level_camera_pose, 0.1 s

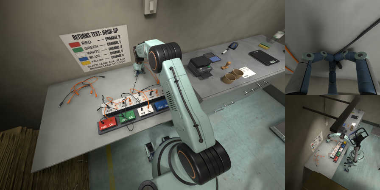R -37 645 646, -6 99 15, -100 -6 2, 2, tips 0 -5 131, 10 8 130, -8 5 132. Base. Camera 1503, 0 85 53, 100 0 0
R491661412494599515400494502002t500500500i500500500m500500500 B500500500

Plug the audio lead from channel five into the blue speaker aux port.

R490659412494599515400494502003t500513489i483488486m519490483
